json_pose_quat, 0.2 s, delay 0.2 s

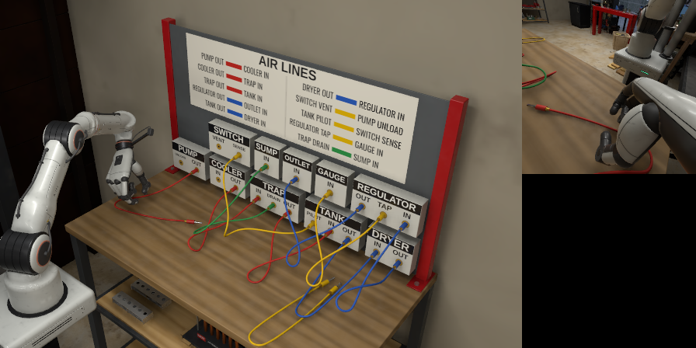R 587 133 59, 14 -39 -91, -95 -32 0, 25, tips 24 34 154, 23 99 156, 9 62 106, -14 57 94, -30 55 85. Base. Camera -508 -1279 1251, 67 52 -53, 62 -79 0
{"arm": {"position": [0.587, 0.133, 0.059], "rotation": [0.122, 0.794, -0.570, 0.173], "gripper": 0.025, "thumb": [0.024, 0.034, 0.154], "index": [0.023, 0.099, 0.156], "middle": [0.009, 0.062, 0.106], "ring": [-0.014, 0.057, 0.094], "little": [-0.030, 0.055, 0.085]}, "base": [0.000, 0.000, 0.000]}

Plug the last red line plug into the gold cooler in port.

{"arm": {"position": [0.590, 0.134, 0.060], "rotation": [0.125, 0.793, -0.569, 0.177], "index": [0.024, 0.098, 0.156]}}
